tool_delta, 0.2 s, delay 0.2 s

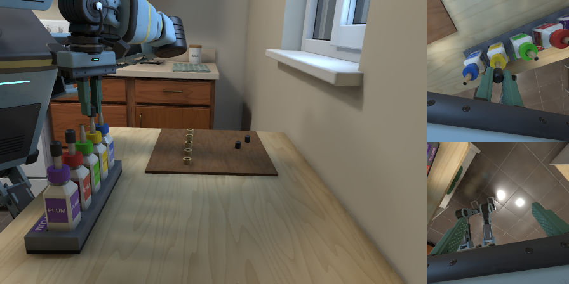R -540 112 454, 0 100 0, -60 0 -80, 110. L -259 175 712, 0 100 0, -53 0 -85, 17. Base. Camera 1153, 1 32 95, 100 -4 0

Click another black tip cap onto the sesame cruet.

R500500500 L500500523500500500490 B500500500
